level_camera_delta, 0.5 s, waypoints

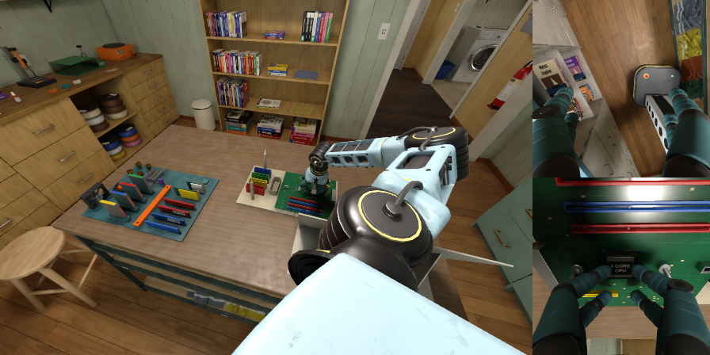R 197 616 578, 7 96 26, -96 0 27, 23, tips 19 -19 131, 19 20 131, -19 20 131, -19 -20 131. L -409 428 -232, 0 100 0, 58 0 82, 112, tips 19 66 131, 19 -66 131, -19 -66 131, -19 66 131. Base. Head -55 44. Camera 660, 0 70 72, 100 0 0

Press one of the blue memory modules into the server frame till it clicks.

R449476479496481496503t500498501i500501501m500501500r500499500 L500500500 B500500500
